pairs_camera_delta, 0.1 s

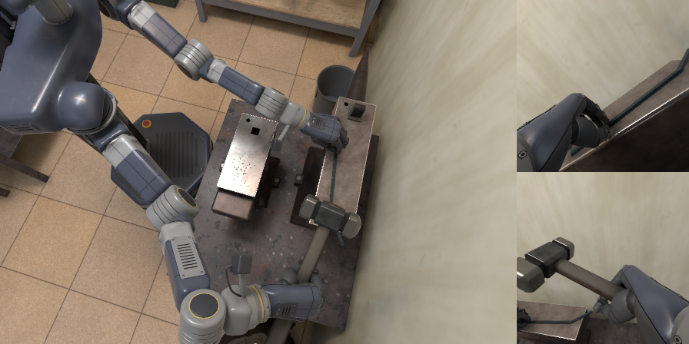R 107 176 574, 42 -34 84, 89 34 -31, 0, tips 12 46 116, 22 25 112, 6 42 75, -10 39 70, -23 38 65. L 220 -67 872, 46 42 78, -84 -8 54, 0, tips 16 -44 122, 21 -59 126, 3 -59 126, -13 -55 122, -27 -53 110. Camera 1646, 0 -32 -95

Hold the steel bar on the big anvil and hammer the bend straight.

R: position x=-2 y=-5 z=-5 rotation rx=+3.5 ry=-0.6 rz=-0.4 thumb thumb_x=+4 thumb_y=+8 thumb_z=-3 index index_x=+2 index_y=-9 index_z=-7 middle middle_x=+1 middle_y=+0 middle_z=-4 ring ring_x=+1 ring_y=+0 ring_z=-5 little little_x=+2 little_y=+1 little_z=-6 | L: position x=-1 y=+3 z=+13 rotation rx=+0.6 ry=-1.1 rz=+0.2 grip=+1 thumb thumb_x=-1 thumb_y=+5 thumb_z=+2 index index_x=+0 index_y=+3 index_z=-1 middle middle_x=+0 middle_y=+4 middle_z=-1 ring ring_x=+0 ring_y=+2 ring_z=-1 little little_x=+0 little_y=+0 little_z=+0
